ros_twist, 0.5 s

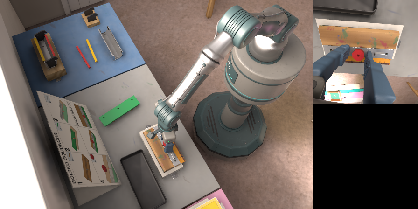R 559 367 914, 0 1 -100, 13 -99 -1, 42. Base. Camera 665 822 2111, -7 -46 -88, -99 12 1

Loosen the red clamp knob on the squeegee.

twist: {linear: {x: -0.037, y: 0.018, z: 0.006}, angular: {x: -0.01, y: 0.02, z: -2.09}}
gripper: {position: 0.042}
cmd_vel: {linear: {x: 0.000, y: 0.000}, angular: {z: 0.000}}
